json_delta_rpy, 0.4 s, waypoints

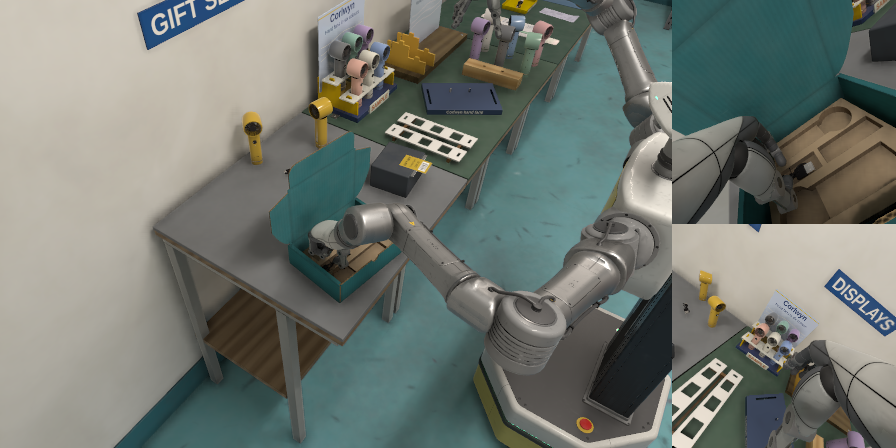R 618 -210 312, 0 0 -100, 100 0 0, 104, tips 9 -10 133, 25 112 135, 7 113 135, -11 113 131. L 606 499 36, 0 0 -100, -99 16 0, 6, tips 17 -35 123, 18 -67 124, 7 -47 80, -11 -44 71. Base. Camera 148 1149 963, 40 -58 -71, -82 -57 0

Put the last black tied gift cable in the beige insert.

{"right": {"position": {"x": -0.3, "y": -0.5, "z": 0.1}}, "left": {"position": {"x": -5.2, "y": 19.0, "z": 72.7}, "rotation": {"roll": 0.0, "pitch": -0.1, "yaw": -0.5}, "thumb": {"thumb_x": 0.2, "thumb_y": -0.1, "thumb_z": 0.0}, "index": {"index_x": 0.1, "index_y": 0.7, "index_z": 0.5}, "middle": {"middle_x": -0.2, "middle_y": -0.4, "middle_z": -1.0}, "ring": {"ring_x": 0.0, "ring_y": 0.0, "ring_z": 0.1}}, "base": {"forward": 0.0, "left": -0.2, "turn_left": 0.0}}
